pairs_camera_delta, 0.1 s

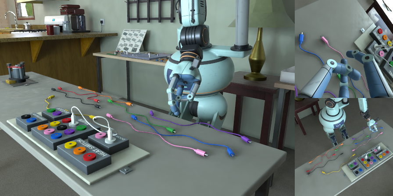R 92 34 763, -24 92 -32, -91 -10 39, 23, tips 0 28 103, 14 8 147, -13 8 146. Base. Camera 1068, -1 -96 -28

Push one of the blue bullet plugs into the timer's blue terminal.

position x=+19 y=+4 z=+1 rotation rx=-2.2 ry=+7.7 rz=-4.7 grip=+1 thumb thumb_x=+0 thumb_y=+0 thumb_z=-1 index index_x=+0 index_y=+0 index_z=+0 middle middle_x=+0 middle_y=+0 middle_z=+0 | base forward=+0 left=+0 turn_left=+0.0
